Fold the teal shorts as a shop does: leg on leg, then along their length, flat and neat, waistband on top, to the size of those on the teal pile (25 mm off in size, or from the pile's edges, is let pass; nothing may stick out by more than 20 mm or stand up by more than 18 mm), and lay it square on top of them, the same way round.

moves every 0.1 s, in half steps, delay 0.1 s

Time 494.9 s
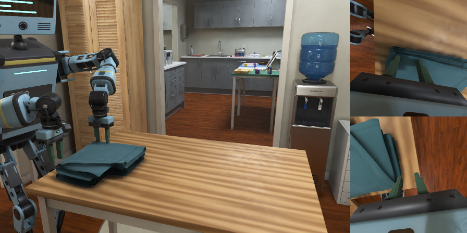C516 R390607488499600500467500405031e314564484 L411619563500600500594500467045e410525631

L498478508
L498482508
L499488506
L499490503
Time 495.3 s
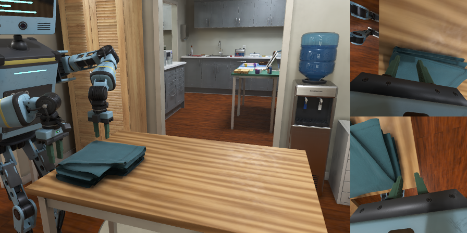C516 R390607488499600500467500405031e314564484 L411614565500600500594500467045e410522634

hold
L500498500
hold
hold
B504500500
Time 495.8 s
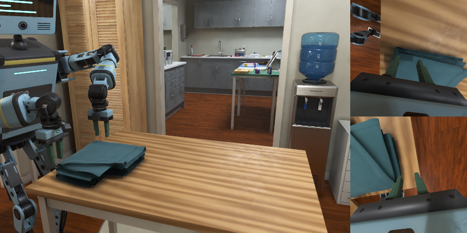C516 R390607488499600500467500405031e314564484 L411612565500600500594500467045e410521634

B515502500
B531503500
B545504500
B551505500
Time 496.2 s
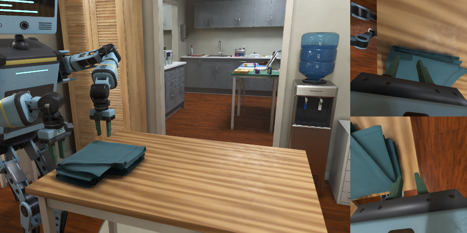C516 R395606486500600500467500405031e320564482 L415611563501600500594499467045e416521632

B551505500
B545504500
B533503500
B517501500
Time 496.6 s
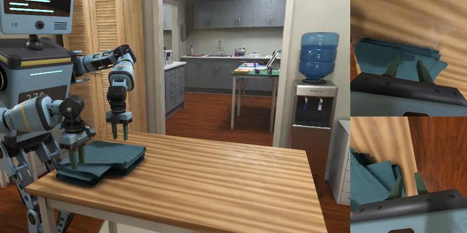C516 R416608476499600500467500405031e340564473 L437613554500600500594500467045e436521622

hold
hold
hold
hold
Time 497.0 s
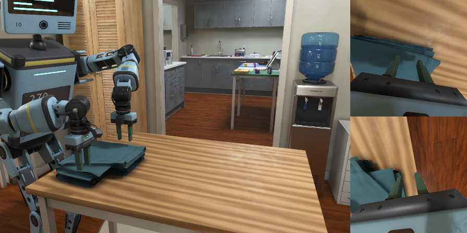C516 R420607474499600500467500405031e344564471 L440612552500600500594500467045e440521620

hold
hold
hold
hold
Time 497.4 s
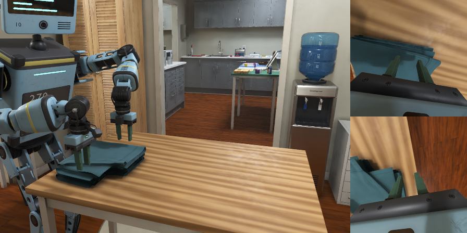C516 R420607474499600500467500405031e343564471 L440612552500600500594500467045e440521621

hold
hold
L497504502
L494510502
